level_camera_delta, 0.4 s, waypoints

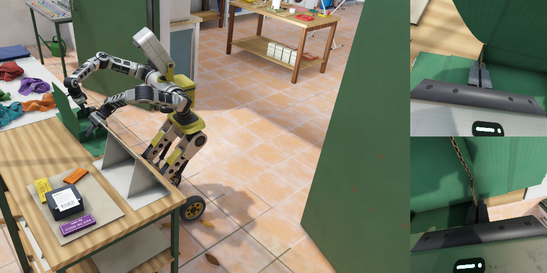R -661 1066 1841, 20 97 16, -62 0 78, 2. L -581 1061 1595, -58 67 -46, -63 0 78, 2. Base. Camera 1114, 3 55 84, 100 -6 0

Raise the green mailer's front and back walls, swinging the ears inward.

R500502501501500500498 L499504500499501500498 B500500500
